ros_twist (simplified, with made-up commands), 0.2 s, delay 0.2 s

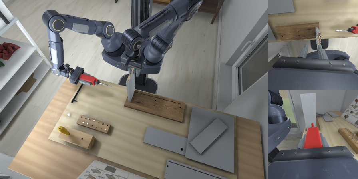R 401 -181 136, -1 98 -19, 100 1 2, 42. L 387 118 321, -2 1 -100, -16 -99 -1, 35. Base. Camera 856 279 988, -48 -17 -86, -30 95 -2

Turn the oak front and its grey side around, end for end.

right_twist: {linear: {x: 0.000, y: 0.000, z: 0.000}, angular: {x: 0.00, y: 0.00, z: 0.00}}
right_gripper: {position: 0.032}
left_twist: {linear: {x: -0.004, y: -0.022, z: -0.069}, angular: {x: -0.02, y: -0.04, z: 0.14}}
left_gripper: {position: 0.035}
cmd_vel: {linear: {x: 0.000, y: 0.000}, angular: {z: 0.00}}
